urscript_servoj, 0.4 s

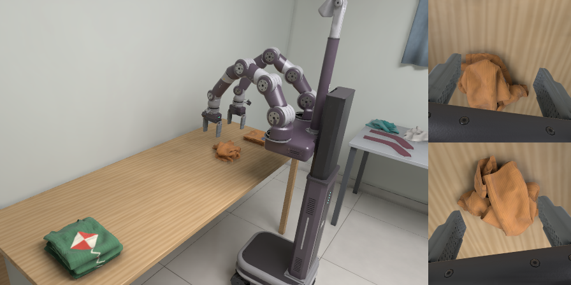R joints -12 38 8 105 -1 29 -67, 454 -109 189, 1 0 -100, -98 18 -1, 94. L joints -12 35 26 80 0 39 -89, 496 96 188, 0 0 -100, 98 -19 0, 94. Torso joints 780. Base. Camera -459 1605 920, 48 -78 -41, -83 -55 7
servoj([-0.2069, 0.6627, 0.1376, 1.8326, -0.0100, 0.4975, -1.1713]) # right
rq_move(0) # right
servoj([-0.2066, 0.6035, 0.4547, 1.4031, -0.0016, 0.6757, -1.5513]) # left
rq_move(1) # left
set_torso([0.780])
set_base([0.000, 0.000, 0.0000])

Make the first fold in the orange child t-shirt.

servoj([-0.2082, 0.6627, 0.1375, 1.8325, -0.0117, 0.4980, -1.1686]) # right
servoj([-0.2054, 0.6028, 0.4551, 1.4038, -0.0003, 0.6749, -1.5534]) # left
set_base([0.000, -0.012, -0.0007])
